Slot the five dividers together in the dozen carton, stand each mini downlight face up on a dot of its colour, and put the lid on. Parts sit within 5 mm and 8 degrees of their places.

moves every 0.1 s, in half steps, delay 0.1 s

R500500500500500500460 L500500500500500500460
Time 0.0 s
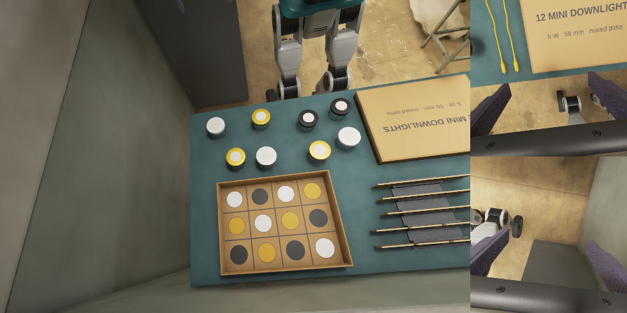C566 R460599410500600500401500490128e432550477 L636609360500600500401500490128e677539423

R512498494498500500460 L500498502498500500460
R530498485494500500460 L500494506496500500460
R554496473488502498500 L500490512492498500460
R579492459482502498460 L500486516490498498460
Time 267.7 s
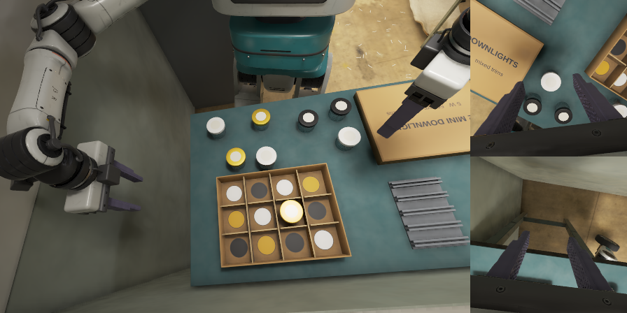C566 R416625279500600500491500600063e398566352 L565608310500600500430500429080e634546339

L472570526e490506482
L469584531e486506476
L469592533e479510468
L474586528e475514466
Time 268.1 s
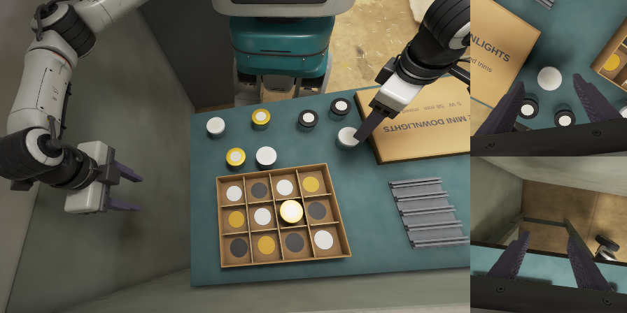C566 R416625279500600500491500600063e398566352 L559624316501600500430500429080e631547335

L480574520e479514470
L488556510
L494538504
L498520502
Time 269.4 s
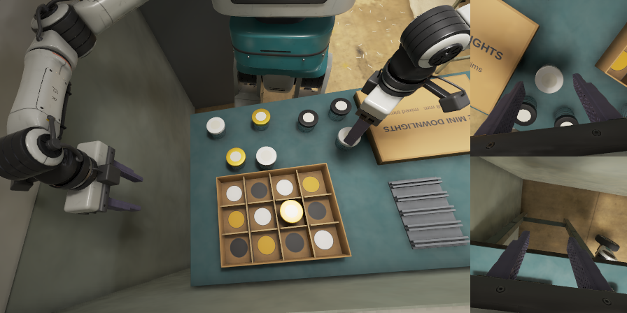C566 R416625279500600500491500600063e398566351 L558630316500600500429500429080e631550333

L528412474e514480528
L524424478
L518446482
L512464488
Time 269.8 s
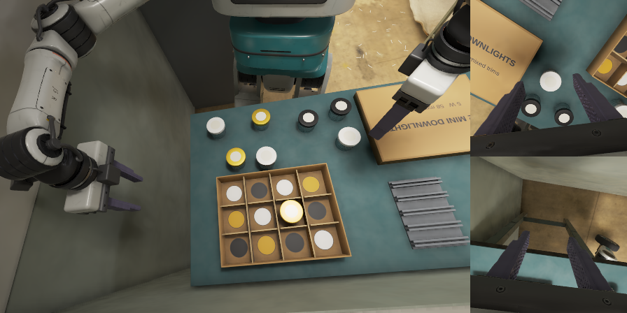C566 R416625279500600500491500600063e398566352 L564611311500600500429500429080e634546339

L506482494
hold
hold
L494516506
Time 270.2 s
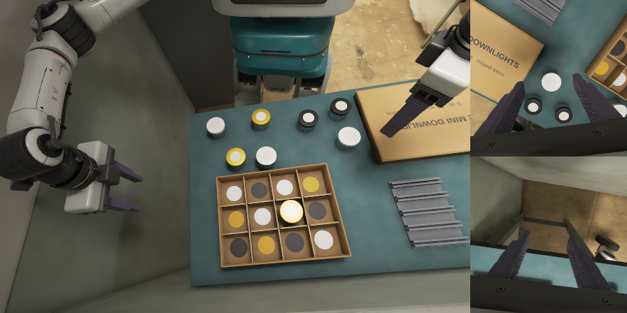C566 R416625279500600500491500600063e398566352 L566606309500600500429500429080e634546339

L486534512
L478554520
L472570526e490504482
L469584531e486504476
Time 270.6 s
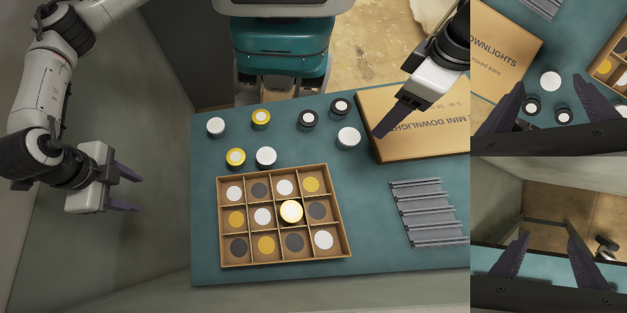C566 R416625279500600500491500600063e398566351 L563613312500600500429500429080e633547338

L469590533e479510468
L474586526e477514466
L480574520e477516468
L488556512e486516478
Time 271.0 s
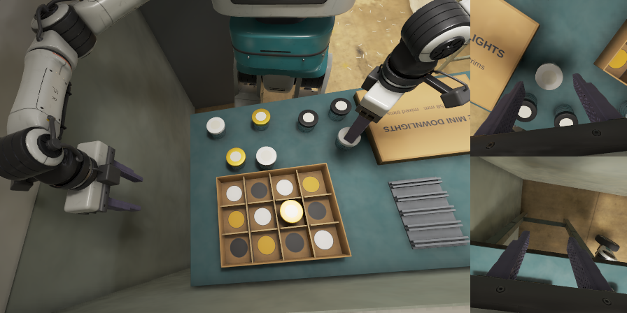C566 R416625279500600500491500600063e398566351 L557632318501600500429501429080e628548331

L494538506e494512488
L498520500
hold
L500500500
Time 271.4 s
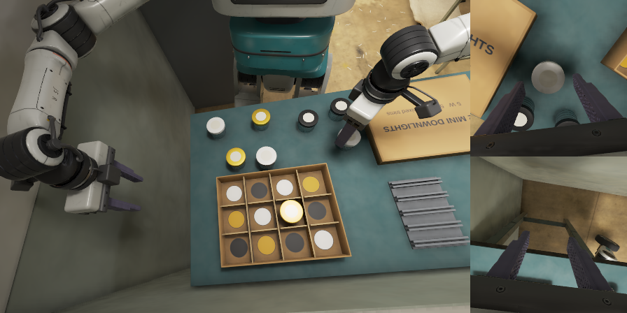C566 R416625279500600500491500600063e398566351 L555641320500600500429500429080e626551327

hold
L500496500
L504484496
L510468490
L518448482
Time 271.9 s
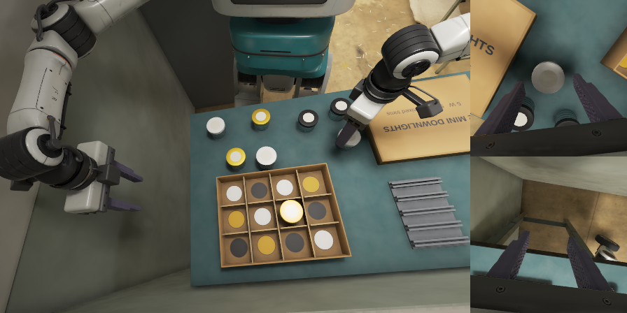C566 R416625279500600500491500600063e398566351 L555639320500600500429500429080e627550328

L522430478
L526414474
L530406471e521482534
L528412474e512480526
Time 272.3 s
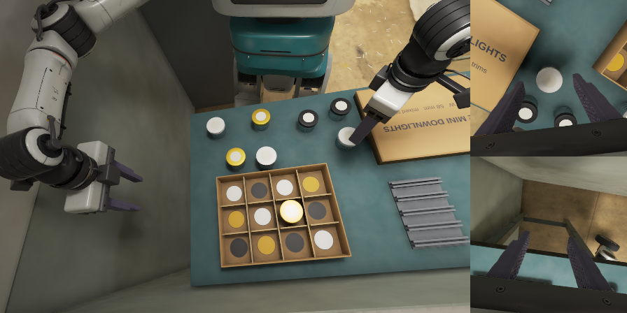C566 R416625279500600500491500600063e398566351 L560625315500600500429500429080e632549335

L524426478e506484518
L518446482
L512464488
L506482494
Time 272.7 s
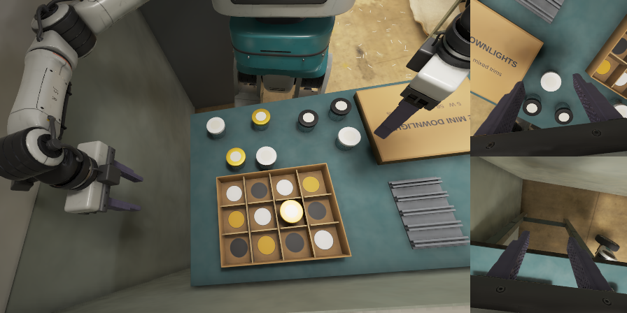C566 R416625279500600500491500600063e398566352 L565608310500600500429500429080e634546339

hold
L500500500
hold
L498502500
L494516506
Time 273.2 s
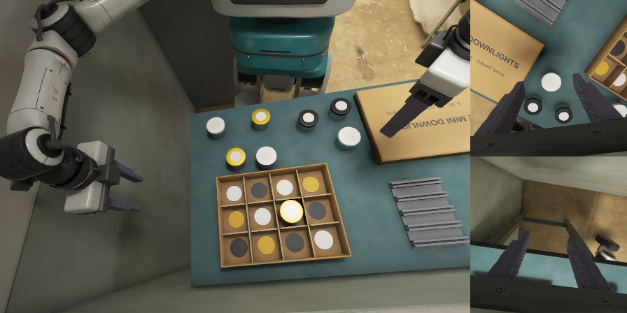C566 R416625279500600500491500600063e398566351 L566606309500600500429500429080e634545340

L488532512
L480552520
L472570526
L469584531e484506474
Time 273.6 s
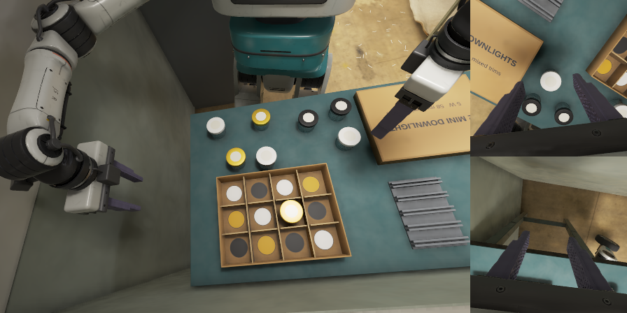C566 R416625279500600500491500600063e398566351 L563612312500600500430500429080e633546338

L469592533e479506468
L472586526
L480574520
L488556510
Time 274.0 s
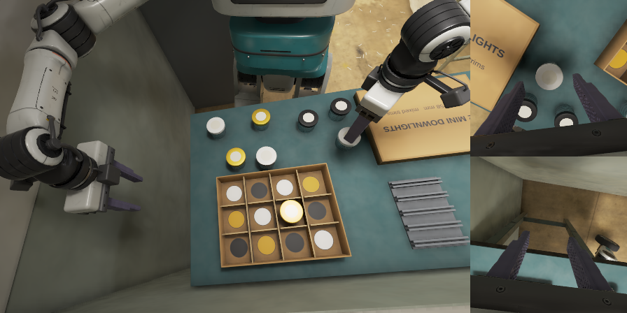C566 R416625279500600500491500600063e398566351 L556632318501600500429501429080e628548331

L496538504
L498520502
hold
hold
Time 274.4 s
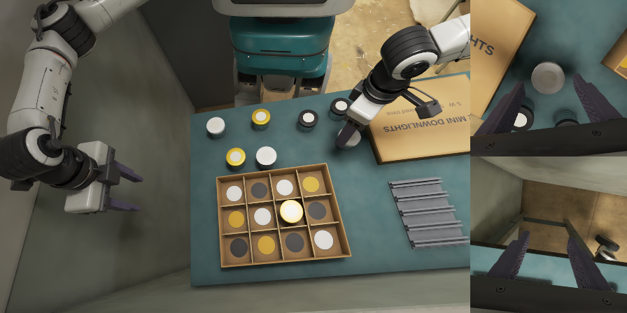C566 R416625279500600500491500600063e398566351 L555641320500600500430500429080e626551327

hold
hold
L506484494
L510466490
L516448484
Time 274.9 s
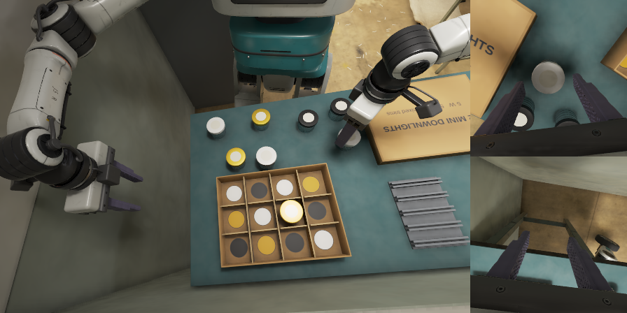C566 R416625279500600500491500600063e398566352 L555639319500600500429500429080e627551328

L522430478e523482534
L528414474500498500500e525478540
L530406471
L528412474
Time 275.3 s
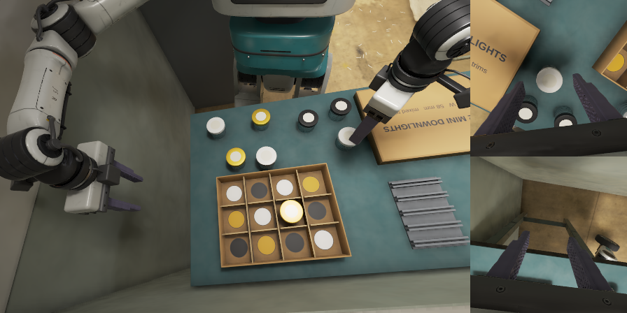C566 R416625279500600500491500600063e398566352 L560625315500600500430500429080e632548335

L524426476
L516444482
L512464488
L506482494
